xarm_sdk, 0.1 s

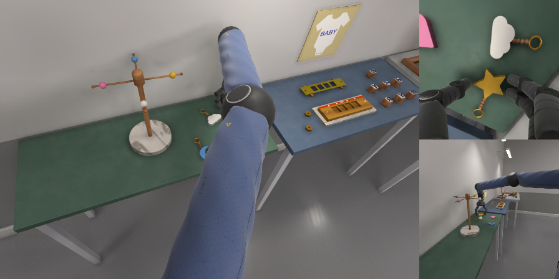R 1063 -242 26, 0 0 -100, 49 87 0, 75, tips 0 -49 176, 15 48 178, -15 48 178. Base. Camera 247 -264 862, 59 7 -80, 21 -98 6
arm.set_servo_cartesian([1063.4, -242.4, 25.6, 179.9, -0.2, 150.8])
arm.set_gripper_position(417)
arm.move_thumb(0.0, -49.4, 176.3)
arm.move_index(15.2, 47.5, 177.6)
arm.move_middle(-15.2, 48.1, 177.7)
base.move(0.0, 0.0, 0.0)

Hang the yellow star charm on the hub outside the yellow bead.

arm.set_servo_cartesian([1063.2, -241.9, 18.2, 179.7, -0.1, 150.8])
arm.set_gripper_position(418)
arm.move_thumb(0.0, -49.0, 176.3)
arm.move_index(15.2, 47.1, 177.6)
arm.move_middle(-15.2, 48.4, 177.7)
base.move(0.0, 0.1, 0.0)
